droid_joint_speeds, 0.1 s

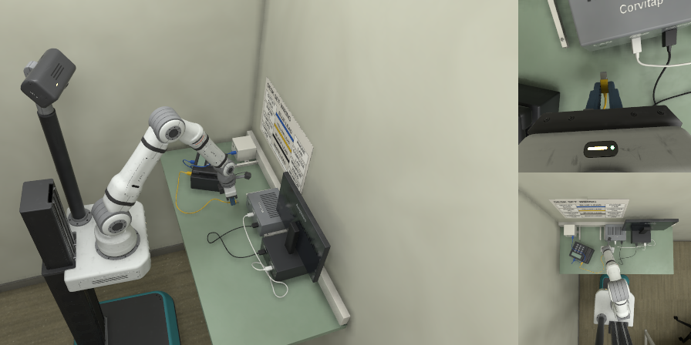R joints -18 30 117 -12 22 31, 547 136 77, 20 -2 -98, -5 -100 0, 13. Torso joints 590. Base. Camera 187 -1031 1458, 27 66 -70, 96 -28 10

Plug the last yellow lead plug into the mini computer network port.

[0.11, 0.29, -0.28, 0.23, -0.07, -0.61, 0.92, 0.000, 0.000, 0.000, 0.00]
